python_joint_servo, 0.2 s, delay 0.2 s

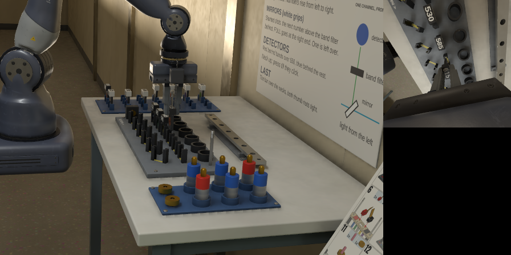R joints 18 21 103 0 56 72, 409 -112 104, 1 0 -100, 100 0 1, 15. Torso joints 484. Base. Camera 37 -1519 505, 28 91 -29, 96 -27 6
arm.servo_j([0.313, 0.367, 1.794, 0.003, 0.973, 1.258])
arm.gripper.move(0.015)
torso.move(0.484)
base.move(0.000, 0.000, 0.000)

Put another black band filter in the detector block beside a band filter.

arm.servo_j([0.314, 0.410, 1.820, 0.003, 0.905, 1.256])
arm.gripper.move(0.000)
